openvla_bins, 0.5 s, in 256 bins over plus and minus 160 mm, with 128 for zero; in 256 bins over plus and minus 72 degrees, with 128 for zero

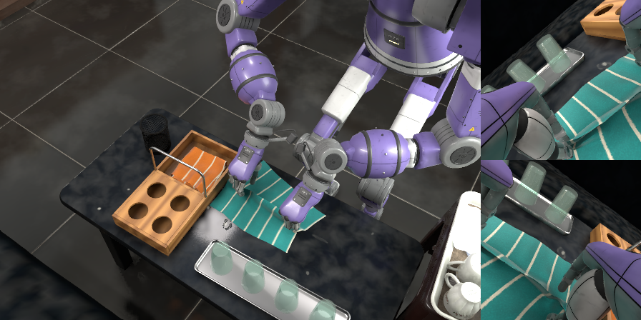R 18 74 1239, 2 60 80, -61 64 -47, 19, tips 15 23 124, 15 70 125, 7 43 74, -10 40 66. L 128 163 1174, -1 62 79, 68 -58 46, 0, tips 15 -34 125, 17 -48 124, 7 -45 63, -10 -43 56. Base. Camera 1485, 0 -62 -79

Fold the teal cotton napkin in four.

128 130 132 128 128 128 49 128 128 129 128 128 129 128 129 128 128 128 129 128 128 128 128 128 128 0 128 128 128 128 128 128 128 128 128 128 128 128 128 128 128
